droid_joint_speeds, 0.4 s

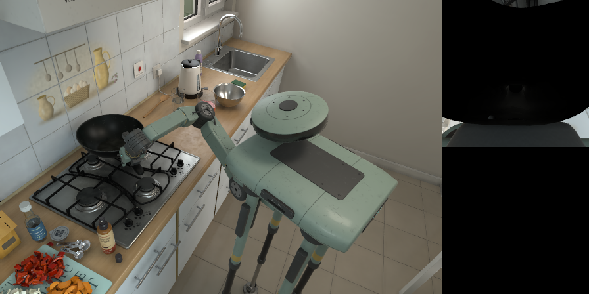R joints 8 119 -73 105 -89 108 108, 615 322 1061, 54 -9 -84, 18 98 1, 27. Torso joints 604. Base. Camera -252 750 1934, 50 -59 -63, -70 -71 10

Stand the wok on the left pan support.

[0.39, -0.18, 0.45, 0.57, 0.02, -0.27, -0.61, 1.00, 0.000, 0.000, 0.000, 0.000]
